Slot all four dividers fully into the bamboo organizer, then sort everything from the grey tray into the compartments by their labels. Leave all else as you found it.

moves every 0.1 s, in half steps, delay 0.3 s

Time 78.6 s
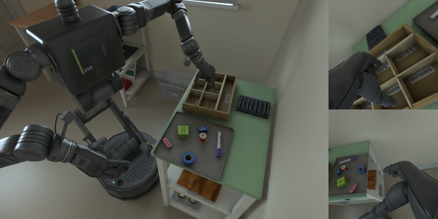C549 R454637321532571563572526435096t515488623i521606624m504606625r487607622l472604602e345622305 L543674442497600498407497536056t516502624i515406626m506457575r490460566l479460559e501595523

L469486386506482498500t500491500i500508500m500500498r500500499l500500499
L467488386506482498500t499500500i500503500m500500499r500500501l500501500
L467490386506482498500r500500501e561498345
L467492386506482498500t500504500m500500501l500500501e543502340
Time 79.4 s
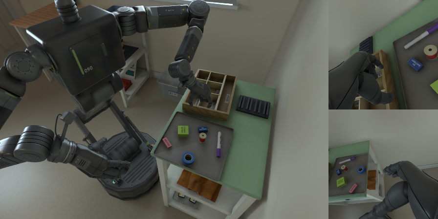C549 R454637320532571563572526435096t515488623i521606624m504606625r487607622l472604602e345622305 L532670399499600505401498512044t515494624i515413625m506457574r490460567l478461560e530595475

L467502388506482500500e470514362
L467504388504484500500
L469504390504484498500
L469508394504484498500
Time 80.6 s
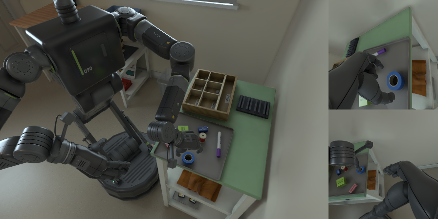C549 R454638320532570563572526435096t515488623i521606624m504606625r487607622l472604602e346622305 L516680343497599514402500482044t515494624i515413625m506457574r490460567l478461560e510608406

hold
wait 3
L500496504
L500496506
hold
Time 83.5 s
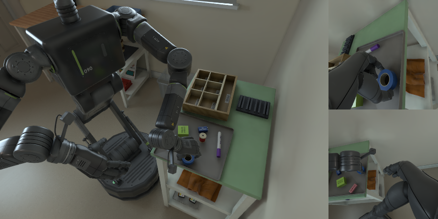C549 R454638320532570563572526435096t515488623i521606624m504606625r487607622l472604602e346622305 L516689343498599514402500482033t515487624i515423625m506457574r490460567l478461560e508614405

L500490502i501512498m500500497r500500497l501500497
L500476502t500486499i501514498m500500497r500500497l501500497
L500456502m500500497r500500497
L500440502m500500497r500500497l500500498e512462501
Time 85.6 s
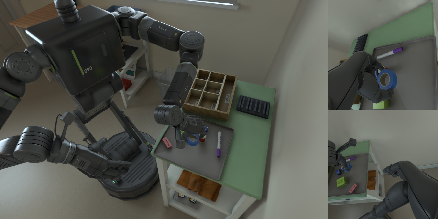C549 R454638320532570563572526435096t515488623i521606624m504606625r487607622l472604602e345622305 L522673359497599513403500476030t515485624i515424625m506455563r490458556l478458551e520603418

L539494602500488500500e528486593
L539496604500488500500e522488595
L539496606500490500500e515488599
L539496604500490500500e509486601
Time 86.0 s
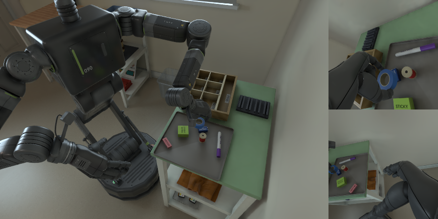C549 R454638320532570563572526435096t515488623i521606624m504606625r487607622l472604602e345622305 L530671380496599513405500469030t515485624i515424625m506455563r490458556l478458551e528601436

L539500604502490500500
L539500604502488500500
L539502604500488500500
L537504604500488500500
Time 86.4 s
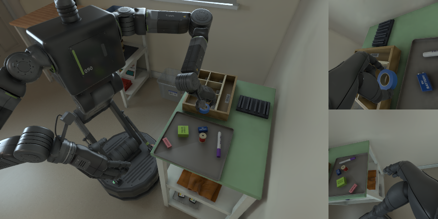C549 R454638320532570563572526435096t515488623i521606624m504606625r487607622l472604602e345622305 L538671402495599512408500462030t515485624i515424625m506455563r490458556l478458551e531599457

L539504604502490500500e478492595
L537506602502490500500e474490587
L536508596500490500500e470494581
L530514581500490500500t500487498r500499500e473498567
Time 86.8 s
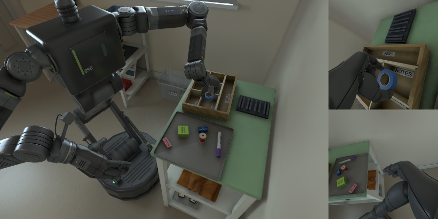C549 R454638320532570563572526435096t515488623i521606624m504606625r487607622l472604602e345622305 L546672423494599512411500454030t515485624i515424625m506455563r490458556l478458551e529598478

L525522563500492500500e480502543
L516532543e489506522
L509538522e498506504
L504542508e502512494
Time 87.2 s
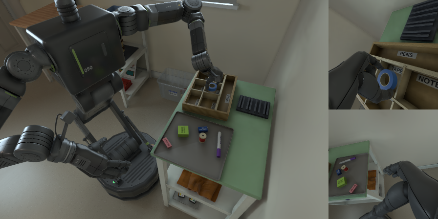C549 R454638320532570563572526435096t515488623i521606624m504606625r487607622l472604602e345622305 L554675444492599511415499448031t515485624i515424625m506455563r490457556l478458551e523597496

L500540500e505516488
L498532500e505512488
L500524500e504506490
L500514500
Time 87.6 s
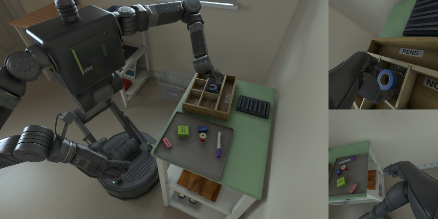C549 R454637320532570563572526435096t515488623i521606624m504606625r487607622l472604602e345622305 L555683447492599512415499447031t515486624i515424625m506455563r490457556l478458551e522598497

L498508498
L500502500
L500500500
hold
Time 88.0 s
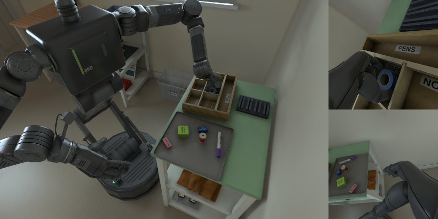C549 R454638320532570563572526435096t515488623i521606624m504606625r487607622l472604602e345622305 L555688447492599512415499447031t515486624i515424625m506455563r490457556l478458551e523600495

hold
Lt501493499i501507499
L500498500t500499500i500500501
Lt500501500i500499500
L500496500t500501500i500499500
L500496500t500502500i500498499
L500494500t500503500i500497500
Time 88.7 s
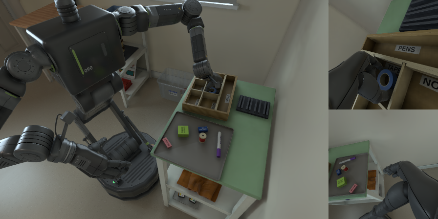C549 R454638320532570563572526435096t515488623i521606624m504606625r487607622l472604602e345622305 L555688447492599512415500447033t514487624i515423626m506455563r490457556l478458551e523600494

L498488500t500504500i500495500m500501504r500501502l501502502
L498480500t500501500m500502507r500502506l500501503
L498466496m500501508r500501505l501502505
L498456492500504500500t501499500m500500506l500501504
L493450476504514500500m500499504r500500502
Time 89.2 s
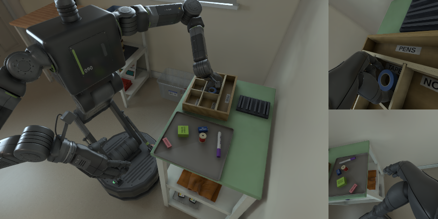C549 R454638320532570563572526435096t515488623i521606624m504606625r487607622l472604602e345622305 L555687447492599512415500447037t514490624i515419626m506456564r490458557l478458552e523600495

L488452455506526502500m500500503r500500502l500500502
L479460429510542504500m500500502r500500502
L474470411512554505500r500500502l501500502e525486445
L467478392514562503500e529486429
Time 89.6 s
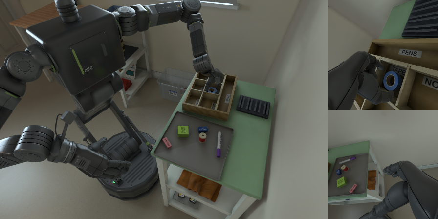C549 R454638320532571563572526435096t515488623i521606624m504606625r487607622l472604602e345622305 L555679445493599513413500451038t515490624i515417625m506457572r490459562l478460557e522598497

L467484388514566501500r500501501
L465488386516568501500r500501501
L463492388516570499500
L463494388514570497500r500500501e512494412
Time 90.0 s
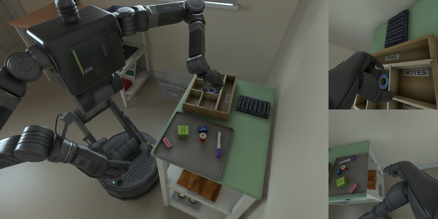C549 R454638320532571563571526435096t515488623i521606624m504606625r487607622l472604602e346623305 L550672428497597523401500484038t515490624i515417625m506457574r490459565l479460559e527595486

L463498386512570495500e508492412
L463502388512568493500e504496414
L463508392510568490500e500498420
L465510396508566490500
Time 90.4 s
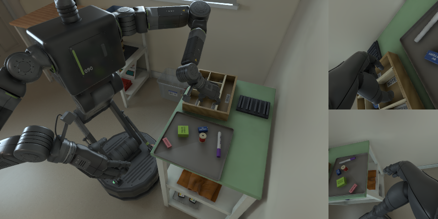C549 R454638320532570563572526435096t515488623i521606624m504606625r487607622l472604602e346622305 L543670404512594532406500534038t515490624i515417625m506457574r490460566l479460559e531595469

L468514406508560490500
L473522427506550492500
L480524447502536494500
L489522471500520496500
